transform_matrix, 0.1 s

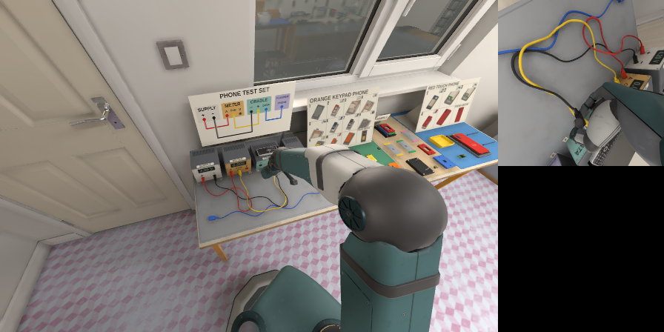R 399 463 65, 72 1 -70, -56 60 -57, 2, tips 18 33 107, 19 56 108, 7 45 63. Base. Head 46 52. Camera -8 227 696, 43 44 -79, 72 -70 0
matrix: -0.410 -0.562 0.719 0.399 -0.802 0.597 0.009 0.463 -0.434 -0.573 -0.695 0.065; gripper: 0.002; thumb: 0.018 0.033 0.107; index: 0.019 0.056 0.108; middle: 0.007 0.045 0.063
base: 0.000 0.000 0.000
head: 0.802 0.909

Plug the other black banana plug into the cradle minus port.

matrix: -0.238 -0.649 0.722 0.374 -0.897 0.432 0.093 0.485 -0.372 -0.626 -0.685 0.057; gripper: 0.000; thumb: 0.018 0.039 0.103; index: 0.021 0.046 0.103
